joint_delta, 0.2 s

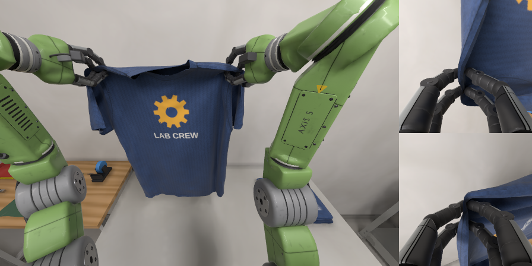R joints -4 39 84 58 143 139 -47, 564 -96 756, 89 33 -30, -32 0 -95, 0, tips 19 -3 147, 18 11 147, -18 5 147, -18 -6 145. L joints 30 57 49 83 106 -152 73, 563 297 755, 94 -17 -31, -31 -1 -95, 0, tips 19 6 148, 18 -9 148, -18 -9 149, -18 6 147. Torso joints 751. Base. Head 0 32. Camera 123 2 819, 85 0 -53, 0 -100 0

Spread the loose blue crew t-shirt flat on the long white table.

R503727419347511489506500t500532476i500455467m500456464r500540469 L488671455354457529460500t500465475i500547463m500548462r500455465 B500500500
